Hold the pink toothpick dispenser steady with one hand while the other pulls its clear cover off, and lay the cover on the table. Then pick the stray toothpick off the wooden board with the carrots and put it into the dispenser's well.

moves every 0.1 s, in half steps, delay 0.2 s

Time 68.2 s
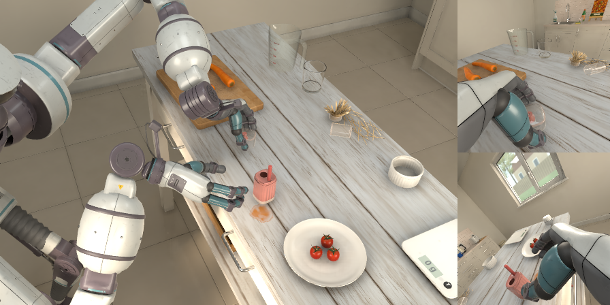C543 R503707443577544546551499414074t521511653i530605655m506605655e412759363 L517732515541591490475500403072t521489653i530396655m505396655e444640588

L490460502
L488454501
L491460500
L495472502
L497486501
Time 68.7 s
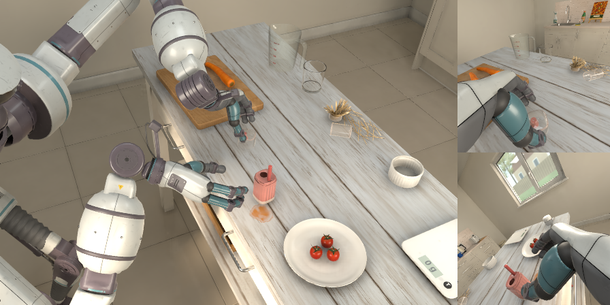C543 R503707443577544546551499414074t521511653i530605655m506605655e412759363 L515723516541590489475500403072t521489653i530396655m505396655e440637590

L500496500
hold
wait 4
L500498500
hold
hold
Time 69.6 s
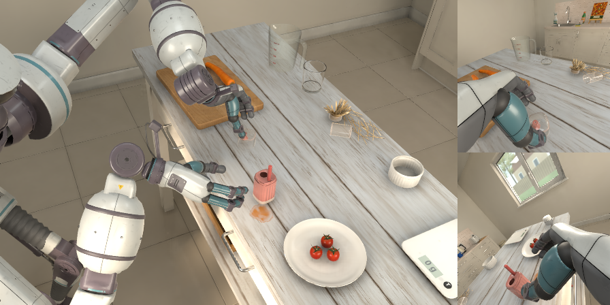C543 R503707443577544546551499414074t521511653i530605655m506605655e412759363 L515720516541591490475500403072t521489653i530396655m505396655e438636591

hold
Lt500501500i500498500m500502499
Lt500507501i498491501m500518493
Lt500515501i495482500m501540472
Lt500521499i493479498m503545451
Lt500518498i494484497m503530449
hold
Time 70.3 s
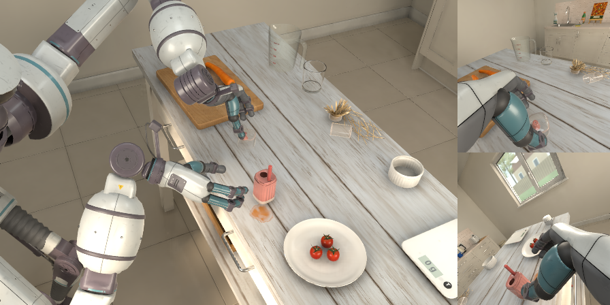C543 R503707443577544546551499414074t521511653i530605655m506605655e412759363 L515720516541591490475500403074t521496654i528386656m505415646e438636591

hold
Lm500501495
hold
L498498504499496502500t501497501i500504501
L494496508500492504500t500493501i499507502
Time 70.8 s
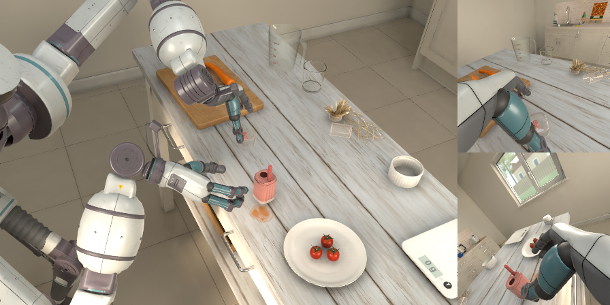C543 R503707443577544546551499414074t521511653i530605655m506605655e412759363 L515720516541591490475500403085t521514652i522370653m508446594e438636591

L490492517500486504500t500490501i499509501
L487488525501482507500t500489501i500510501
L482488534499478511500t500490500i500511500
L481488542499474511500t500489500i500510500
L479488545499472511500t500489500i500511500e482478501
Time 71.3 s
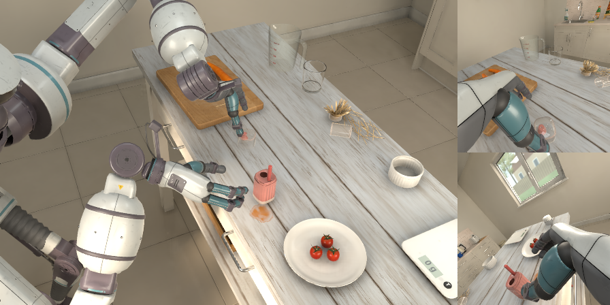C543 R503707443577544546551499414074t521511653i530605655m506605655e412759363 L512718522537593495489499401065t521501653i521384655m508446593e437635591

L477490546500472513500t500490499i500511496e478462490
L477492546501472512500t500490493i501511490e475458487
L477496546501472512500t501490486i502510485e475460487
L478498549501472512500t502490483i503509484e478460486
L478502549500472513500i503509490e481472494
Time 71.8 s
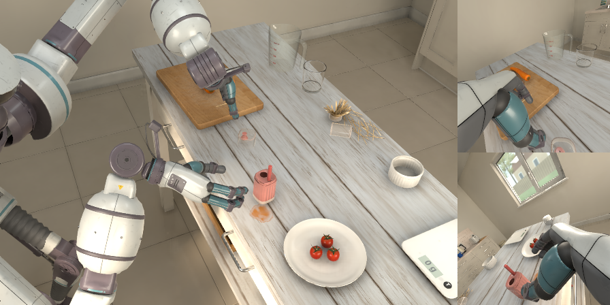C543 R503707443577544546551499414074t521511653i530605655m506605655e412759363 L505716534528596503515498401038t522483647i522403645m508446593e431627591

L478506547500472513500t502494492i502509495e488480492
L482510544501472512500t500492496i501510499e491476485
L484514541501472512500t500490498i501511500e496480485
R500500500 L483518536499472511500t500492499i501510500e503496493
L486524531499474511500t500494500i500505500e509510500
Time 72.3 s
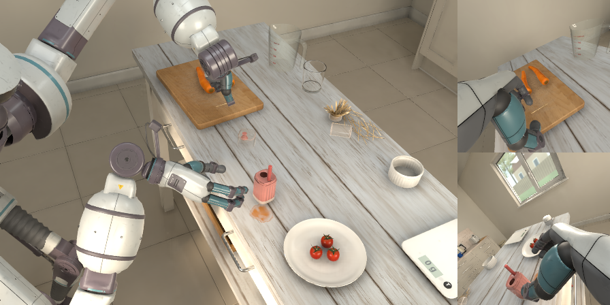C543 R503707443577544546551499414074t521511653i530605655m506605655e412759363 L500717546517598508537501407021t524473633i526416635m508446593e427622589

L489528528499476511500t500494500i500503500
L492530523499478511500t500493500
L495530515500484509500t501499499i501506498m500500499
L496530509500490504500t500503500i500501500m500499500
L498528505t500501500
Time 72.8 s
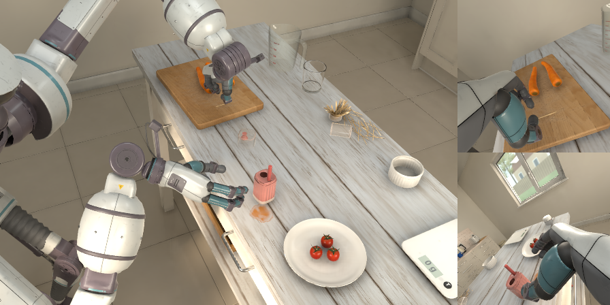C543 R503707443577544546551499414074t521511653i530605655m506605655e412759363 L496724554506599510557505418006t524462633i526424635m508446593e429624589

L499520502t500497500m500500501
Lt500496500
Lt500496499i500503499m500500499
Lt500498500i500499500m501500500
Li500499500m501500500
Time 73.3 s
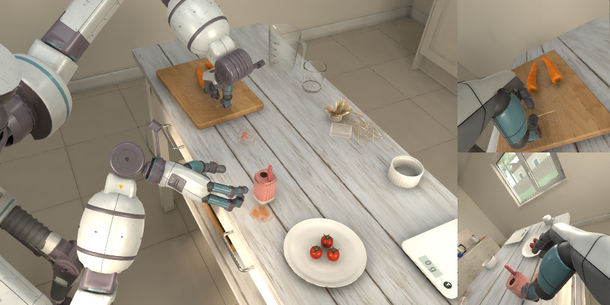C543 R503707443577544546551499414074t521511653i530605655m506605655e412759363 L495730555504599510559505420004t524460633i527426635m508446592e432627589

L500502500m500500501
L498506499
L496510498502502501500
L496510498
L497508497
L499508497
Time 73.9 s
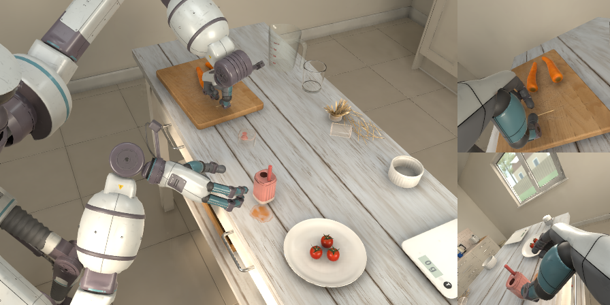C543 R503707443577544546551499414074t521511653i530605655m506605655e412759363 L495731555504599510559506419004t524459633i527424635m509446593e433627589

L498508499
L500508500
L500510500
L500510500
L500510500
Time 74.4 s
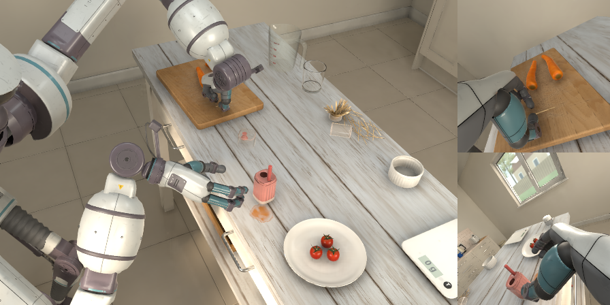C543 R503707443577544546551499414074t521511653i530605655m506605655e412759363 L494733554504599511559506419004t524459633i527424635m509446593e433627588

L500508500
L500500500
hold
hold
hold
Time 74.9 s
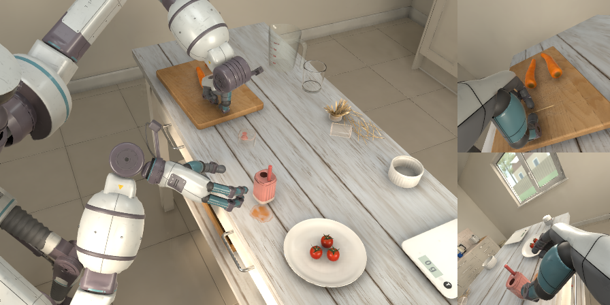C543 R503707443577544546551499414074t521511653i530605655m506605655e412759363 L494734554504599510559506419004t525459633i527424635m509446593e434628588

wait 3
Lt499496500i500504500
hold
Lt500496500i501505500
Lt500497500i500505500
Lt500497500i500505500
Li500505500
Lt500497500
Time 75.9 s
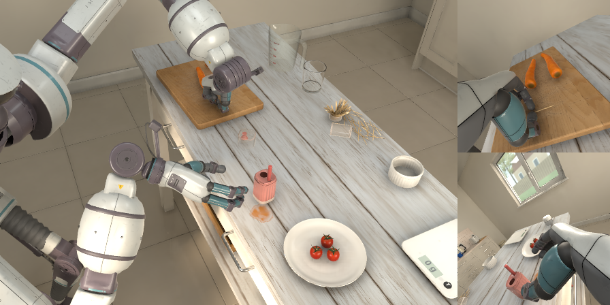C543 R503707443577544546551499414074t521511653i530605655m506605655e412759363 L494734554504599511559506419000t524455633i527429635m509446593e434628588

L500502500t500497500i500503500
Lt500496500
Lt501500500
Lt501497499i501504498m500500498
Lt501494497i501508496m500501496
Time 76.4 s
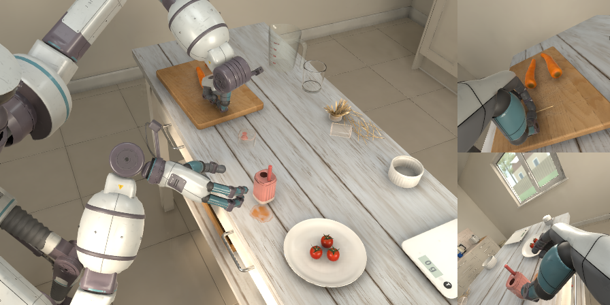C543 R503707443577544546551499414074t521511653i530605655m506605655e412759363 L494734554504599511559506419000t524451633i528434636m509446593e434628588

Lt501492496i502509495
L500496500m500500496
L500490500t501492496m500500496
L500484500m500500496
L500482500m500500496
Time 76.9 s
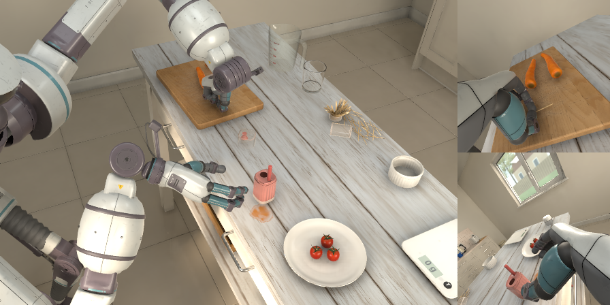C543 R503707443577544546551499414074t521511653i530605655m506605655e412759363 L494734554504599511559506419000t524451633i528436635m509446589e434628588

L500482500i501507496m500500496
L500482500t500495498i500504498m500500496
L500482500t500497498i500503498m500500496
L500482500m500499497
L500486500
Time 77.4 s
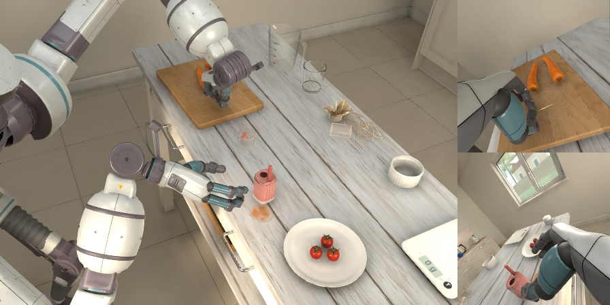C543 R503707443577544546551499414074t521511653i530605655m506605655e412759363 L494730554504599511559506419000t524451633i528436635m509446583e432626588

Lm500499499
hold
hold
L502484495498498499500
L504466486493494501500
